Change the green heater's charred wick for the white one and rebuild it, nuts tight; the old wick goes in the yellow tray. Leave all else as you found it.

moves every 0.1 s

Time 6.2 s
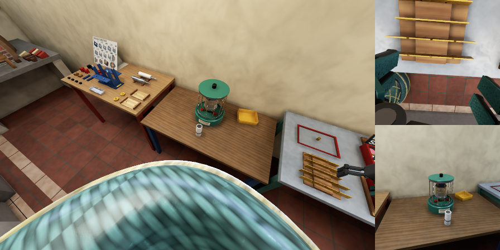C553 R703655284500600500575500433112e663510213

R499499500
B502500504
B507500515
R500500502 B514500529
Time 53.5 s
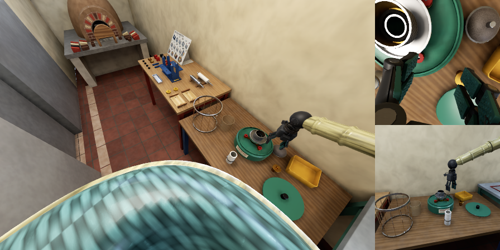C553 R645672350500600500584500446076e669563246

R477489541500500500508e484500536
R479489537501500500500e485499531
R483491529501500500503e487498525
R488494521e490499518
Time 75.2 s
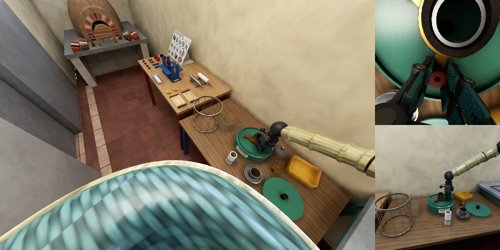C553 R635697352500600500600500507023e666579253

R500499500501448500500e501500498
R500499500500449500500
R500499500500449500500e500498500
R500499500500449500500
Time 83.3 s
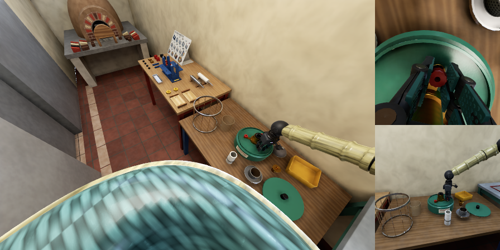C553 R635696352500600500400500494022e665576254

R503484500500512500500
R509488500500528500500e503495494
R514496501499543500500e502502496
R515500503500550500500e501503498
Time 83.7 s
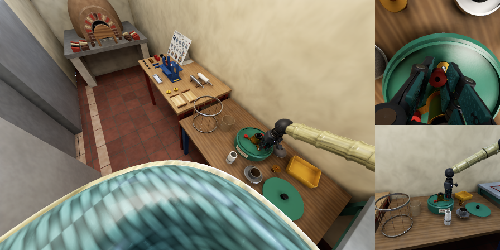C553 R639691352500600500406500534022e667574252

R515500505500552500500e500501500
R515499507500551500500e499501502
R513500509500551500500e498501504
R512500511500552500500e497503507
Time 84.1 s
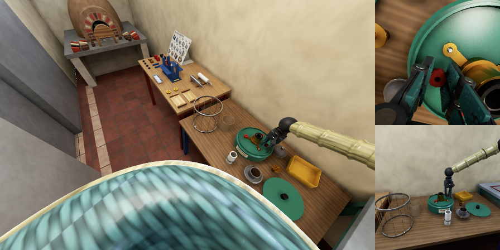C553 R646691355499600500458500591022e666574253

R511500513500552499500e496502508
R509501513500550499500e495502510
R508502512500546500500e495503510
R505509508500531500500e496507507
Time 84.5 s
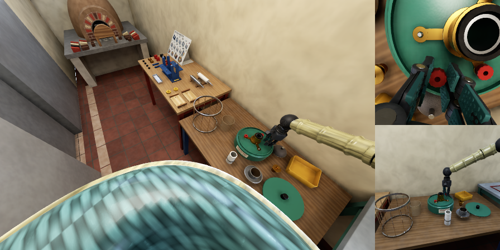C553 R650691360500600500531500595022e664576257

R502515504500515500500
R500517501
R500514501
R499508500501500499500
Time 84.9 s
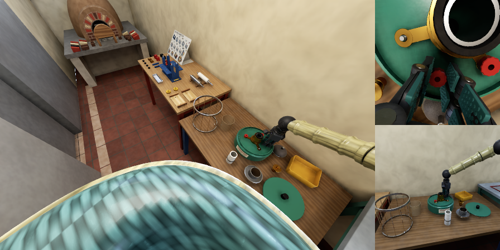C553 R651697361499600500544500590022e663579259

hold
R500500500500500500500
hold
R500500500500501500512
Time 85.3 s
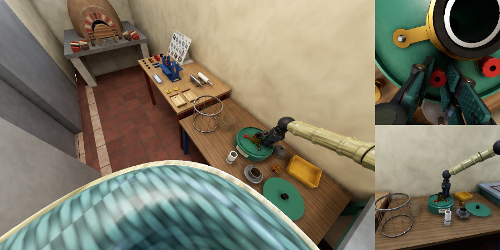C553 R651698361500600500544500590022e663579259

hold
R500500500500500500500
hold
R499498500
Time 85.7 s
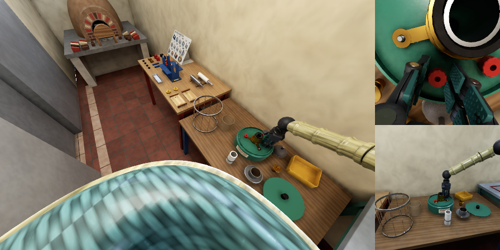C553 R651698361500600500545500589035e663579259

R499490500
R500481501500502500500e503492495
R501478503500514500500
R502481505500529500500
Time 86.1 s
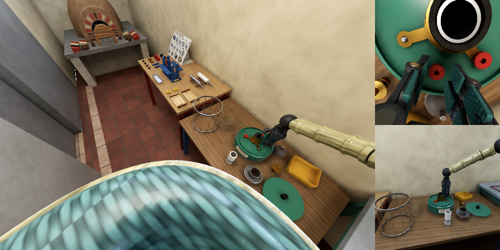C553 R651692362500600501553500585035e664576258

R503489507499541500500e498493504
R503495509499549500500e496497507
R503498509500553500500e496498507
R503497510500553500500e495496509
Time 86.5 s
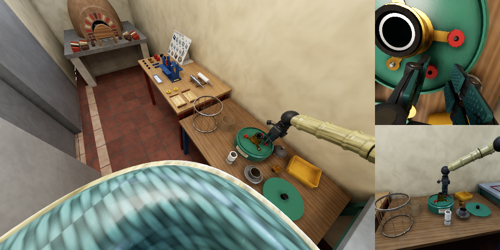C553 R653689365500600500595500531035e662574261

R501499509500553500500e495499509
R501498510500553500500e495499509
R500499510500553500500e494497510
R499498510500552500500e493495512
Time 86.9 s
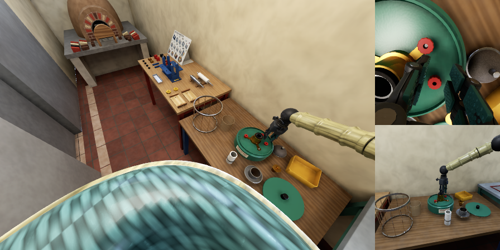C553 R653688369500600500588500453035e660573265

R499498510500553500500e493496512
R499498510500553500500e494497509
R497499509500552500500e494497509
R497498508500551500500e494495509
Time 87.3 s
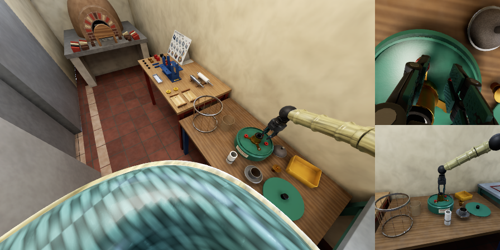C553 R652687374500600500528500404035e657571270

R496497508500551500500e493493511
R494498508500550500500e493493511
R494499508500550500500e493496511
R495498508500550500500
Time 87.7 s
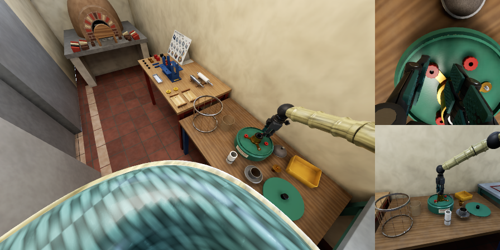C553 R651687377500600500453500412035e654569274

R495499506500543500500e493495510
R497498505500531500500e495496507
R498498503500518500500e498498502
hold
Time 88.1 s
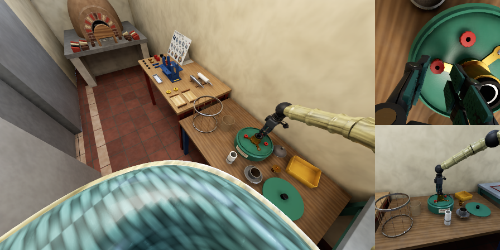C553 R649687380500600500417500444035e651567277

hold
hold
R499507500
R499515501
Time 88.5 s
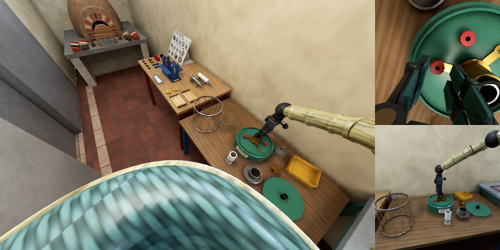C553 R649688379500600500417500445035e651568277

R500518501
R501517500
R500515499
R499512500
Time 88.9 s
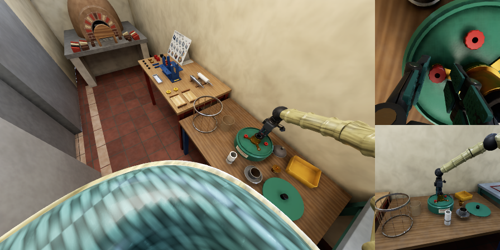C553 R649696379500600500417500445035e650573279

hold
R500502500500500500480
R500500500
hold
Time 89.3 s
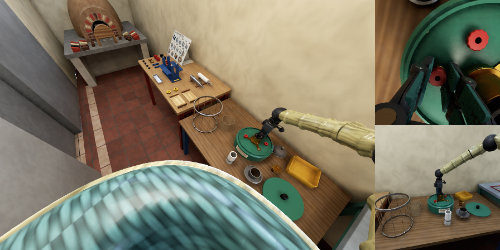C553 R649697380500600500417500445023e649574280

hold
R499500500500496500500e503505495
R499500500500479500500e505512493
R500500500500460500500
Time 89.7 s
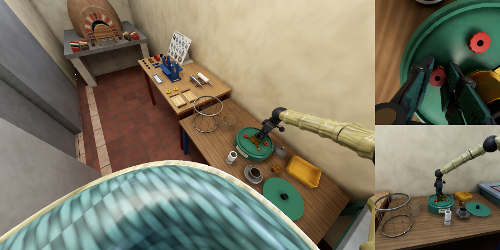C553 R649697379500600500425500434023e650576278

R500499500500451500500e503508496
R500499500500449500500
R500499500500449500500e503507495
R500499500500449500500
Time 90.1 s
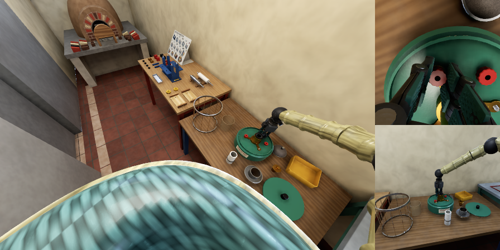C553 R649697379500600500491500400023e651579276

R500499501500449500500e502507496
R500499501500450500500
R500499501500449500500
R500499501500449500500e501504497
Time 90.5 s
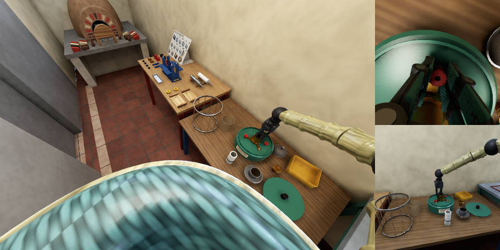C553 R649697380500600500563500422023e652580276

R500499501500450500500
R500499501500450500500e501504497
R499499501500450500500
R499499501500449500500e501505498
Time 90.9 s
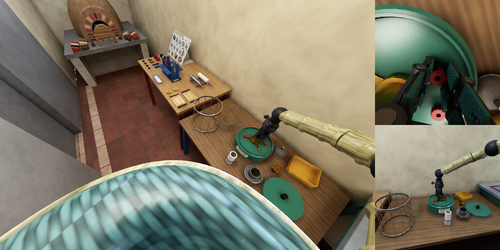C553 R649697379500600500599500487023e652582275

R499499501500449500500
R499499501500449500500e501505497
R499499501500450501500
R499499501500449501500e500504499
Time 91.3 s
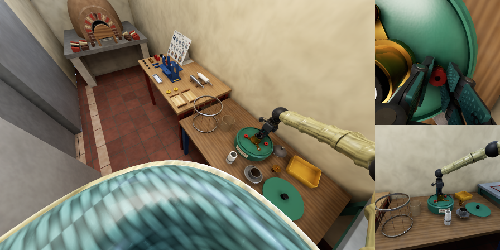C553 R649697379500600500580500560023e653584274

R499499501500449500500
R499499501500449501500e501505497
R499499501500450501500
R499499501500450500500e500504499
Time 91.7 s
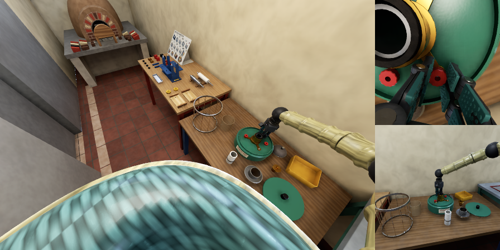C553 R649697379500600500516500599022e653585273

R499499501500449500500
R499499501500449501500e500503499
R499499501500449501500
R499499500500449500500e501504498
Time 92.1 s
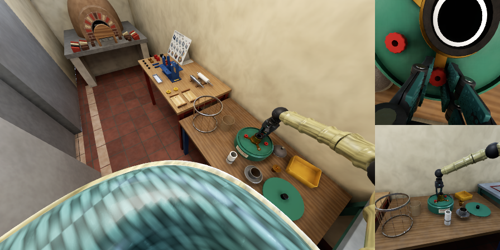C553 R649697380500600500443500582022e653586273

R499499500500449500500
R499499500500459501500
R499499500500480501500e500502500
R499499500500494500500
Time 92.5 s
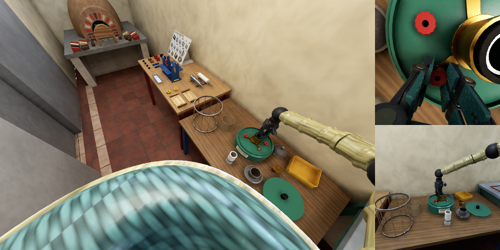C553 R649697379500600500408500539022e654587272

hold
hold
R501499502500523501510e499502501
R504499503500546501500
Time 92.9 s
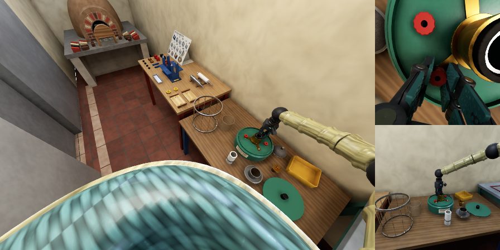C553 R649697380500600499413500549023e653588272

R505499503500553500500e499499501
R502500499500552500500e501498500
R501501497500551500500e502498498
R501499497500550500500
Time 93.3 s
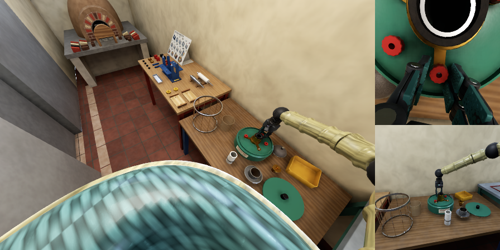C553 R651697380500600500474500597033e653586272

R499499497500550500500e502497498
R498499498500549500500
R498500498500549500500e501498499
R497499500499549500500
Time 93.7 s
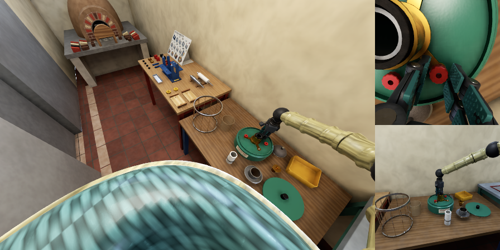C553 R651697379500600501548499588033e654585272

R496500502499549500500e497498504
R496500504500550500500e495491509
R496501505500551500500e488471519
R498499505500553500500e479455532
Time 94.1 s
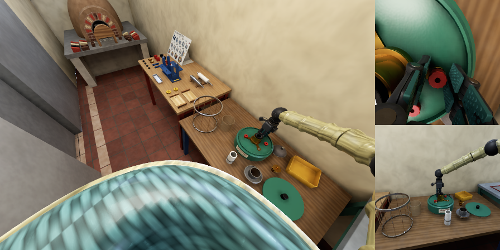C553 R649697380500600500595500531033e651579277

R501499503499556500500
R503499500499558500500
R504500497500558500500
R505499498500557500500
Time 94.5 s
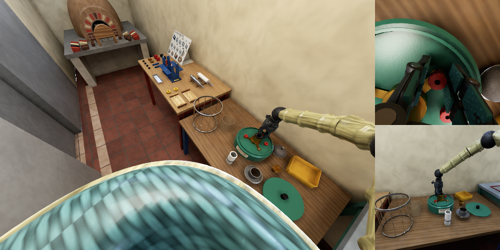C553 R650697381500600500585500448033e645568285

R503499498500556500500
R500500498499556500500e448455545
R501499497499557500500
R504495499500566498500
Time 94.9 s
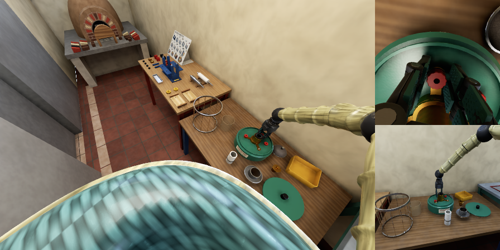C553 R650698379499600500521500402033e631556297

R500495500500564498500
R495500498500557500500
R496501500500536500500
R497500501499510500482
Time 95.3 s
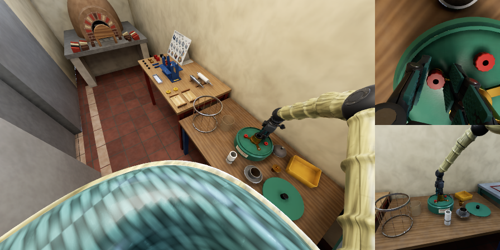C553 R649697379500600500444501417033e620550304

R498499500499479500500e511503493
R500499499500454500500
R501500499500443500500
R500501499500441501500
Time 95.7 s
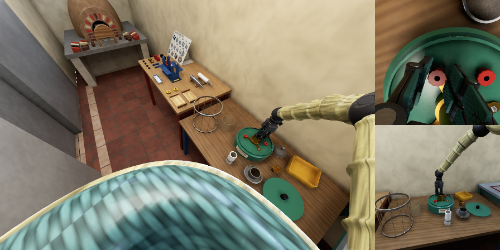C553 R649697379501600500495500400032e626552301

R499500500500441501500e522510483
R499500500500441500500
R499499499500442500500
R499499499500443501500e519512484
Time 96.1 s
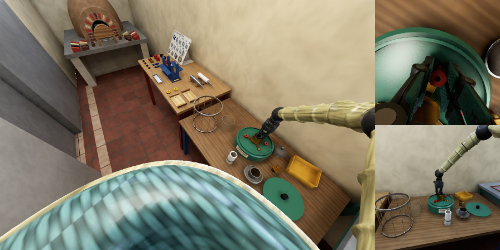C553 R649697380501600500575500434022e634556295

R499499499500444501500
R500499499500446500500
R499499499500446501500e516516486
R499499499500446501500e518517482
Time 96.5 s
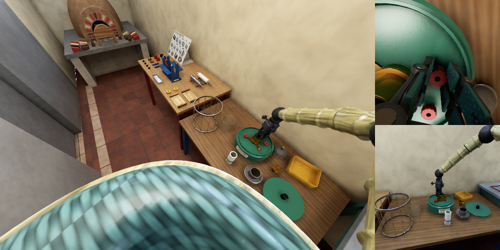C553 R649696379500600500599500511022e641561289

R499499499500446501500
R499499499500446501500
R499499499500447501500
R499499499500447500500e510512489
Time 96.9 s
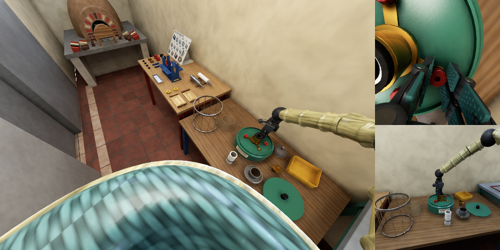C553 R649696379500600500561500579022e645566284

R499499499500448500500
R499499499500448501500
R499499499500448501500
R499499499500449500500e506510493
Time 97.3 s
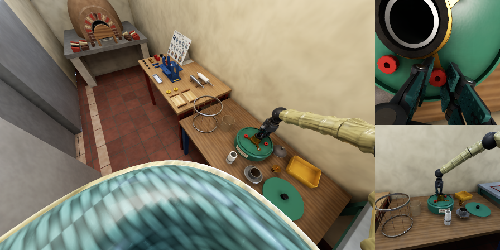C553 R649697379500600500486500599022e648570281

R499499499500450500500
R499499499500449500500e505510494
R499499499500449500500
R499499499500452500500e507516491
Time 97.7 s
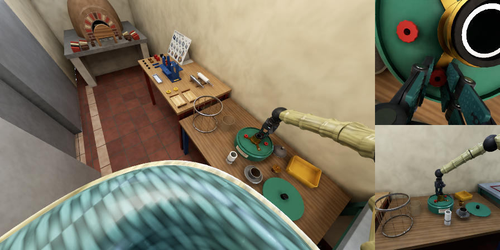C553 R649697379500600500421500561022e650574279

R499499499500471500500e507517490
R499499499500490500500
hold
hold
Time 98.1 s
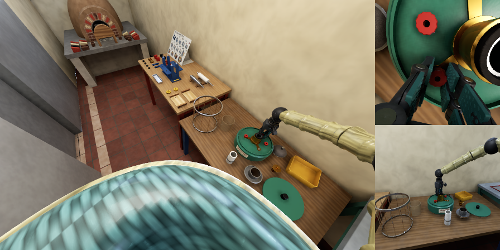C553 R649697379500600500407500538022e652579276

R501499501499523501510e490480514
R504499503499545501500e482468524
R505499503500553499500
R502499500500553499500
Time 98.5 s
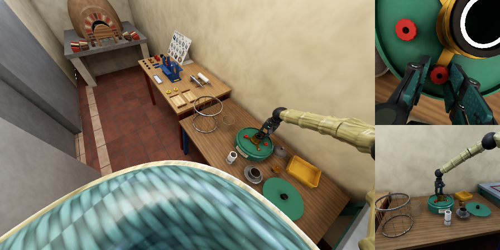C553 R651697380500600500440500580033e647570283

R501499497500551500500
R501499496500551500500e495489506
R499499497499551500500e495491505
R497500498499552500500
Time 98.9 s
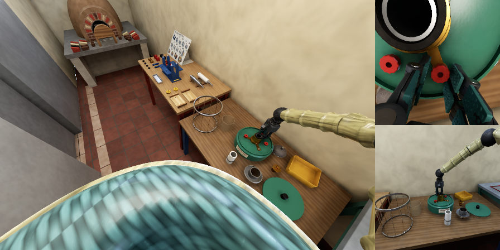C553 R651697379500600500513500599033e645565285

R497499499500554500500
R497500500500553500500
R496500503500554500500e487490512
R497499505499554500500e486492512
